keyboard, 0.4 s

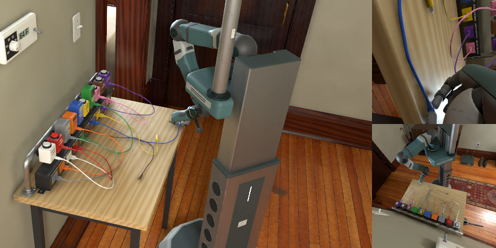R 104 1215 1835, 8 82 57, -99 0 15, 0, tips 17 35 106, 19 56 107, 7 43 69. Base. Camera 1216, 6 55 83, 99 -11 0

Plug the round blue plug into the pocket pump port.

> f2 s2 k10 e9 j2 x1 thumb 1 -4 2 index -2 4 2 middle 0 1 -3
